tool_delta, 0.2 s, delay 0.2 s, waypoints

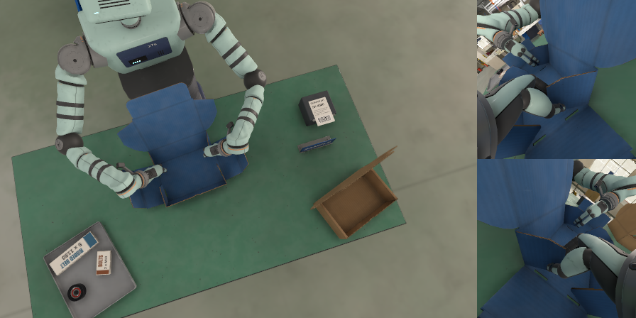R -322 1207 258, -9 97 21, 91 0 41, 0, tips 13 33 104, 18 42 105, 1 44 106. L -108 1210 341, -7 97 21, 95 0 32, 0, tips 12 -35 104, 17 -44 105, 2 -46 106. Base. Camera 1259, 0 97 25, 100 0 0

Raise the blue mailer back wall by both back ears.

R490502513500499501501t504519492i498485493m503490494 L492498514499501501500t503482492i499512494m502510494 B500500500
